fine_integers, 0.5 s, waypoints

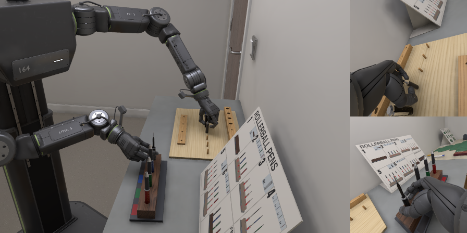R 469 124 72, 49 69 -53, 81 -58 0, 26, tips 13 20 105, 20 58 106, 5 58 105, -8 34 56, -18 33 50. L 506 428 42, 0 0 -100, -99 15 0, 11, tips 15 -23 90, 14 -56 92, 6 -37 62, -8 -34 56, -18 -33 50. Base. Camera 977 -480 616, -51 73 -46, 81 58 2
46879,12412,7195,-21482,-11031,-11892,2602,1318,1975,10482,2019,5836,10550,500,5838,10490,-820,3368,5553,-1794,3301,4983,50579,42846,4199,20467,-23821,13,1115,1479,-2274,9014,1428,-5637,9162,557,-3661,6195,-813,-3410,5555,-1756,-3257,4980,0,0,0

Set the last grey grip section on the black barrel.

46943,12371,7216,-21487,-11031,-11888,711,1247,3051,10485,2023,4739,10560,498,4911,10576,-824,3378,5512,-1777,3311,4982,50600,42884,4190,20473,-23814,4,212,1479,-2774,9014,1517,-4737,9167,557,-3664,6208,-812,-3384,5473,-1737,-3257,4994,7,-3,-3
